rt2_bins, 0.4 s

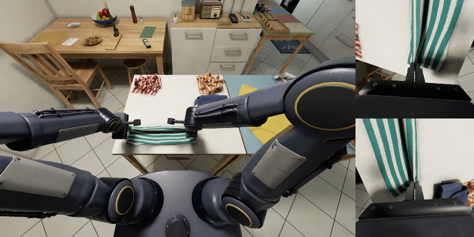R 370 -59 864, 36 -1 -93, 93 0 36, 2. L 364 249 864, 36 0 -93, -93 0 -36, 2. Base. Head 0 56. Camera 43 1 1441, 56 0 -83, 0 -100 0

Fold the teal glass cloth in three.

0 117 129 119 128 118 128 255 119 128 119 128 118 128 255 128 128 128 128 128
